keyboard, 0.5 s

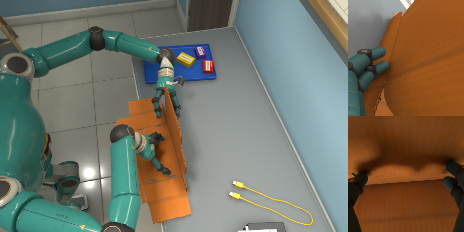R -26 969 484, 50 85 17, -26 -4 97, 112, tips 0 -66 146, 12 65 147, -12 63 146. L -15 892 598, 2 29 -96, -65 -72 -23, 56, tips 0 38 146, 12 -37 147, -12 -33 147. Base. Camera 991, 1 83 56, 100 -1 0

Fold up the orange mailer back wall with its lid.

R> x15 index 0 -1 0 L> d6 f26 w11 k1 e5 l20 x1 middle 0 -5 0
